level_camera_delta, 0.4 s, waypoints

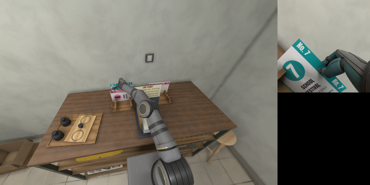R -168 548 726, -8 90 43, -15 -44 89, 0, tips 13 35 103, 17 42 105, 4 43 104. Base. Camera 695, 0 67 74, 100 0 0

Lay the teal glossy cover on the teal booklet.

R499427494515501503501t506534477i498477485m501488493 B500500500
